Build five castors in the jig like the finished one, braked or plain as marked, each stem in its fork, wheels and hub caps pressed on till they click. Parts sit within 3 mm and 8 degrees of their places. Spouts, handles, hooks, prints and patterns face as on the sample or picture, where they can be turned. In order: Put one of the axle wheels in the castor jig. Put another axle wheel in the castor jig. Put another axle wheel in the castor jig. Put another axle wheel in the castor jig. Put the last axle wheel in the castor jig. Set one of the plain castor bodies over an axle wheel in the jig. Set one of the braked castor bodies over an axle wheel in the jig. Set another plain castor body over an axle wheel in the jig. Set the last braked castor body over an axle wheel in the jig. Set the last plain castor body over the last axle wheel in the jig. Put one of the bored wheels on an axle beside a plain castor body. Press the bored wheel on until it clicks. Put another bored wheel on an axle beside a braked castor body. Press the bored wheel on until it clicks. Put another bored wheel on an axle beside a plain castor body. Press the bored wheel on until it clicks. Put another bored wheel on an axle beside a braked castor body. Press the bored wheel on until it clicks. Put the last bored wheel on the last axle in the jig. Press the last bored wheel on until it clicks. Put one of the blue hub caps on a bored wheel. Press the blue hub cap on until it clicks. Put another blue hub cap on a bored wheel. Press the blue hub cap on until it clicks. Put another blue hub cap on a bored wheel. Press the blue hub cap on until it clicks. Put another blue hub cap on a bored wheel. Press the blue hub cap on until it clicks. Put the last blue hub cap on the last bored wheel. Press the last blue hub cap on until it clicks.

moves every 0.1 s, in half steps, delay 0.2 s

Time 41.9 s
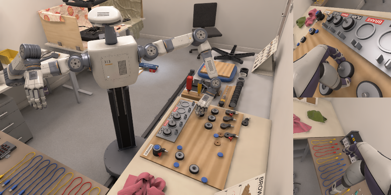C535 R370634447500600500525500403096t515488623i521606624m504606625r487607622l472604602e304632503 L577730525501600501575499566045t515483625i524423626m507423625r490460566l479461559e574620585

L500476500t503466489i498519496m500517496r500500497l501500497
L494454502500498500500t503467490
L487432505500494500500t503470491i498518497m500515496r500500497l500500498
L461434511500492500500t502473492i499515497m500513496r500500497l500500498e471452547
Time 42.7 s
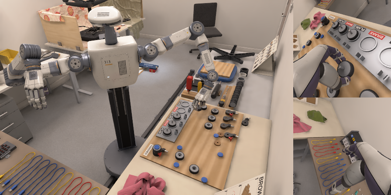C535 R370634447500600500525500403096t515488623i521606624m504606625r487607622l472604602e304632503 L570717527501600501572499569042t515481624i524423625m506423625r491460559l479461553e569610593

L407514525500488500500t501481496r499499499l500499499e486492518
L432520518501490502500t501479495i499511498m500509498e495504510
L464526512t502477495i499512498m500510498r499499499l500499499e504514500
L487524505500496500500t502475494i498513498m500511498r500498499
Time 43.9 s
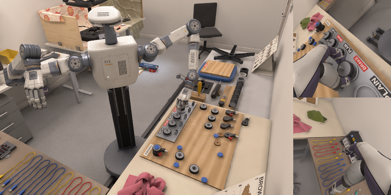C535 R370634447500600500525500403096t515488623i521606624m504606625r487607622l472604602e304632503 L545722534500600501563500578043t515481624i524423626m506423625r490457556l478458551e565609599

L500522500
L498516501
L500508500t501484497i499509499m500507498
Lt500495500i500503500m500502500
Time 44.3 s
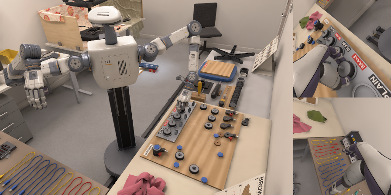C535 R371634447500600500525500403096t515488623i521606624m504606625r487607622l472604602e304632503 L545726534501600500563499578043t515481624i523423625m506423625r490457556l478458551e567611599

Lt500501500i500499500m500499500
L500498500t500503500i500497500m500497500
Lt500504500i500495500m500495500
Lt500506500i500495500m500495500r500502504l500501504
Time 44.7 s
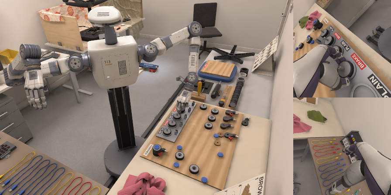C535 R370634447500600500525500403096t515488623i521606624m504606625r487607622l472604602e304632503 L545727534501600500563499578045t515483625i524422626m506422626r490457556l478458551e567612598

Lt500504500i500499500m500498500r500501503l500501503
Lr500502507l501502506
L500492500t500502500i500499500m500499500r500501504l500500503
L501478502500498500500r500500504l500500503
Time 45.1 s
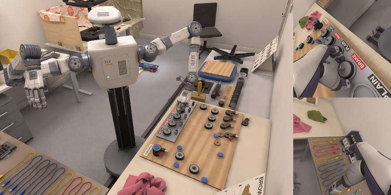C535 R371634447500600500525500403096t515488623i521606624m504606625r487607622l472604602e304632503 L545727534501600500563499578056t515488625i524417626m506417625r490458559l478459553e567612598

L519464504498494501500r500500502l500500502
L547458510498492501500r500500502
L577468516500490500500e470494544
L597486523501488502500r500501502l501500501
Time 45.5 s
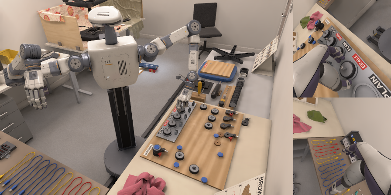C535 R371634447500600500525500403096t515488623i521606624m504606625r487607622l472604602e304632503 L546723535501600500562499579058t515490625i524416626m506417625r490459564l478460557e565609601

L607498523501488502500e485530534
L614504523501488502500e495534521
L607504521500488500500l500501501e501536513
L593504520502490499500e503534507
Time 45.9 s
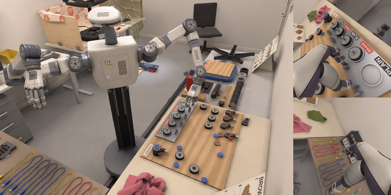C535 R370634447500600500525500403096t515488623i521606624m504606625r487607622l472604602e304632504 L563719539500600500556500583058t515490625i524416626m506417625r490460566l479460559e560611608

L574502515502492499500
L551502510
L531500508500496500500
hold
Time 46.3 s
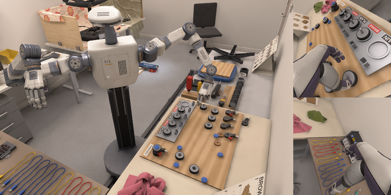C535 R371634447500600500525500403096t515488623i521606624m504606625r487607622l472604602e305633503 L582719542500600500550500587058t515490625i524416626m506417625r490460566l479461560e561618610

hold
hold
hold
L500514500
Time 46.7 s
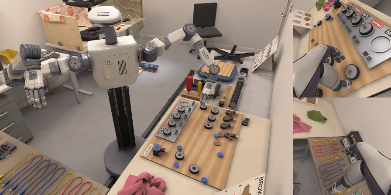C535 R370634447500600500525500403096t515488623i521606624m504606625r487607622l472604602e305633503 L586719543500600500548500588058t515490625i524416626m506417625r490460566l479461560e561619610

L500526500
L499540498e510528492
L499544498e510532492
L500540500e507530495
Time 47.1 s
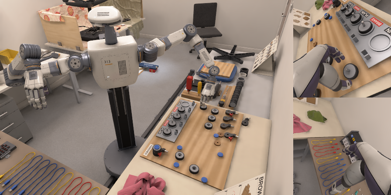C535 R370634447500600500525500403096t515488623i521606624m504606625r487607622l472604602e305633503 L586723543500600500548500588058t515490625i524416626m506417625r490460566l479461560e562620609

L500530500t500494500i500505500m500505500
L500518500t500490500i500511500
L500510500t500496500m500505500
Lt500496500i500505500m500505500
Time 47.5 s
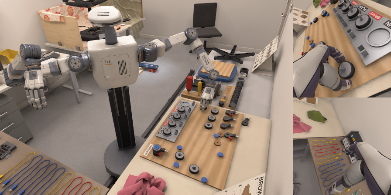C535 R371634447500600500525500403096t515488623i521606624m504606625r487607622l472604602e305633503 L586730543500600500548500588053t515487625i524419626m506419626r490460566l479461560e563625608

Lt500501500i500500499m500505500
Lt501487498i499507499m500505499r500500499l500500499
Lt502474494i499514497m500510496r500500497l501500497
L500500500500502500500t503464489i498519496m500515495
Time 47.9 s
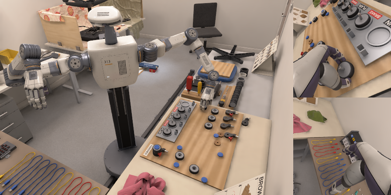C535 R370634447500600500525500403096t515488623i521606624m504606625r487607622l472604602e305633503 L586730543500600500548500588046t515485625i524423625m506424626r490460566l479461560e564626607

Lt503467490r500500497l501499497
Lt503468491i498519496r500500497l501499497
L500492500t503472492i498518496m499513496r500500497
L500476500t503475494i498515497m499511497r500500497l500500498
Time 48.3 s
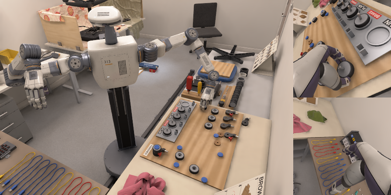C535 R371634447500600500525500403096t515488623i521606624m504606625r487607622l472604602e305633503 L586730543500600500549500587042t515482624i524424625m506425625r490460563l479461556e564626607

L496454501t502483497i499512498m500508498r500500497l500500498
L489434504t501488498i499509499m500505499l500500498
L463434510t501489498i499508499m500504499r500499498l500499498
L429456521t501488498i499509499
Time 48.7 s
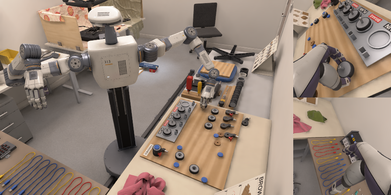C535 R371634447500600500525500403096t515488623i521606624m504606625r487607622l472604602e305633503 L585725543500600500549500587043t515483624i524424625m506425625r491460559l479460553e562624609

L403480526t502484498i499510499m500506499r499499499
L392494531t502477496i498514498m500509498r499499499l500499499
L397504529t502475495i498514497m500510497e464468524
L409516526t502477495r500499499e473478519
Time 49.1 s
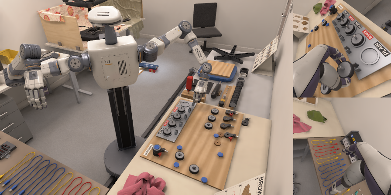C535 R370634447500600500525500403096t515488623i521606624m504606625r487607622l472604602e305633503 L571717547500600500549500587043t515483624i524424626m506425625r490459557l479459552e554616617

L436526518t502480496i499513498m500508498r500498499
L467528508t502481496i499512498
L488524502m500507498
Lt502482497
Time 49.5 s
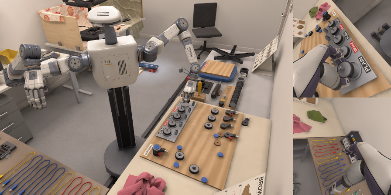C535 R370634447500600500525500403096t515488623i521606624m504606625r487607622l472604602e305633503 L556720552500600500549500587043t515483624i524425626m506425625r490458556l478458551e549612621

Lt502483497i498511498
hold
Lm500506499
hold
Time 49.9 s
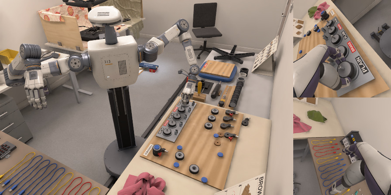C535 R371634447500600500525500403096t515488623i521606624m504606625r487607622l472604602e305633503 L555722552500600500549500587043t515483624i524424626m506425625r490457556l478458551e549613621

L502508499501500504500
L501514497503500507500
L501520497
L499522498
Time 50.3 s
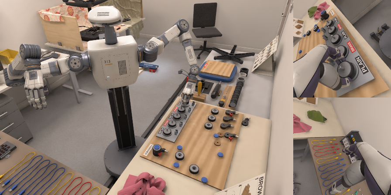C535 R370634447500600500525500403096t515488623i521606624m504606625r487607622l472604602e305633503 L555723552499600501549500587043t515483624i523424626m506425625r490457556l478458551e550614621

L500516500
L498508501t501487498i499509499m500505499
Lt500496500i500503500m500502500
L500500500t500501500i500499500m500499500
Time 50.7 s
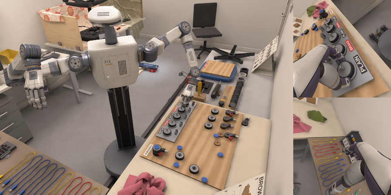C535 R371634447500600500525500403096t515488623i521606624m504606625r487607622l472604602e305633503 L555727551497600501549500587043t515483624i524424626m506425625r490457556l478458551e552617619

Lt500503500i500497500m500497500
Lt500504500i500495500m500495500
Lt500505500i500494500m500494500r500502503l500500503
Lt500503500i500496500m500496500r500502506l500501503
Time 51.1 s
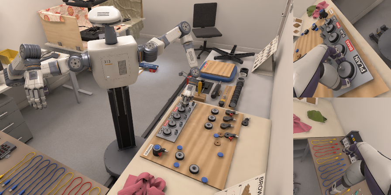C535 R371634447500600500525500403096t515488623i521606624m504606625r487607622l472604602e305633503 L555727551497600501549500587048t515486625i524422626m506423626r490457556l478458551e552617619

Lt500501500i500499500r500501504l501502506
L502490499500498500500m501500500r500500502l500501504
L504472499502494499500t500499500r500500502l500500503
L519460488502486499500t500498500i500500499m500501500r500501505l500501503
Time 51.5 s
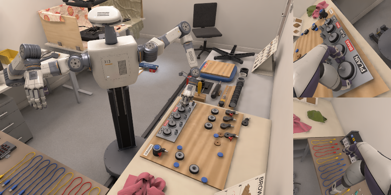C535 R371634447500600500525500403096t515488623i521606624m504606625r487607622l472604602e305633503 L555727551497600501549500587056t515489625i524418626m506418626r490459561l479460556e552617619

L543460473504476500500t501489499i500504499m500505499r500501503l501501502
L572472458504466500500t500496500m500503500r500501503l501501502
L591490446506460500500t501489499i500506500m500506499r500500501l501500500
L601500440506458500500t500503500i500501500m500500501r500500501l500500501e550500445
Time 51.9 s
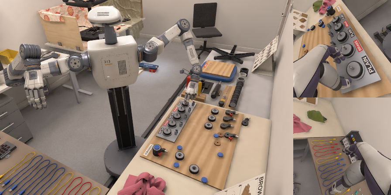C535 R370634447500600500525500403096t515488623i521606624m504606625r487607622l472604602e305633503 L560720548497600503539499592047t515483624i524420625m506421625r490460565l479461559e551613619

L604504437506458500500m500499500e553502437
L602504437506460498500e549502436
L602504437506460498500e546506435
L601504440506460498500e543506432
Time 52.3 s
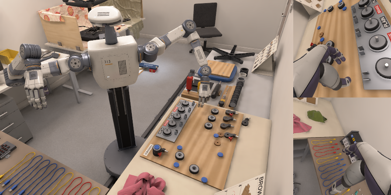C535 R371634447500600500525500403096t515488623i521606624m504606625r487607622l472604602e305633503 L580719537495600506512494599046t515483624i524422625m506422625r490460566l479461560e560612610

L605504438506458498500
L603506439506458498500
L603504439506458498500
L601504440506460498500
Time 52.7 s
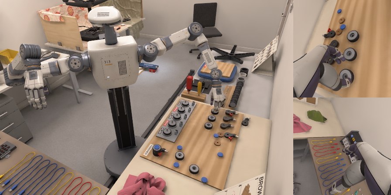C535 R371634447500600500525500403096t515488623i521606624m504606625r487607622l472604602e304632503 L600720525493599509484490598048t515485624i524422625m506421625r490460566l479461560e568614596

L601504440506460498500
L605504438506460498500
L605504438507458497500
L602502442507458497500
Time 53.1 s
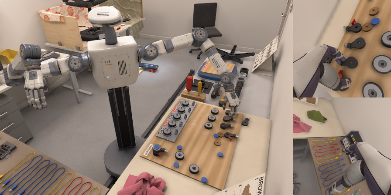C535 R370634447500600500525500403096t515488623i521606624m504606625r487607622l472604602e304632503 L620721513491599510458487590048t515485624i524422625m506421625r490460566l479461560e575620584

L597502446506462498500
L580502457506470498500
L552502469504478499500
L530500482504488499500
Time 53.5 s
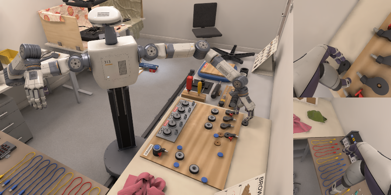C535 R371634447500600500525500403096t515488623i521606624m504606625r487607622l472604602e304632503 L639722502488599511436484575048t515485624i524422625m506421625r490460566l479461560e578637573

hold
hold
hold
hold
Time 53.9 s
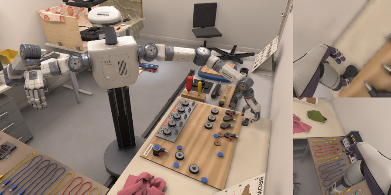C535 R370634447500600500525500403096t515488623i521606624m504606625r487607622l472604602e304632503 L644722499487598512430482570048t515485624i524422625m506421625r490460566l479461560e578645565

L498504501500504496500
L496510500501510491500
L492516501501518487500
L490522502503522486500
L493534505502516489500
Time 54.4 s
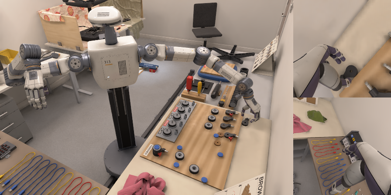C535 R371634447500600500525500403096t515488623i521606624m504606625r487607622l472604602e304632503 L644723499491599513432484572048t515485624i524422625m506421625r490460566l479461560e578644566

L496544506
L498542505
L500530504t500495500i500506500m500506500
L501518502i500510500m500510500
